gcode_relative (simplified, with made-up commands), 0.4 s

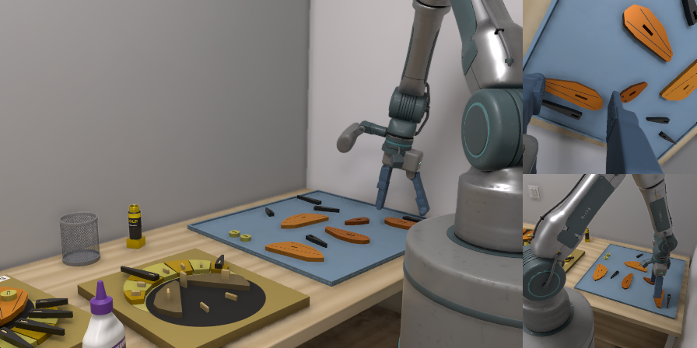R 509 -158 61, 15 11 -98, 81 56 18, 89. Base. Camera -566 756 472, 86 -46 -24, -47 -88 0

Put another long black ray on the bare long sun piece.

G91 G1 X9.4 Y-59.9 Z-20.3 A0.3 B-0.5 C-12.7 S88.6
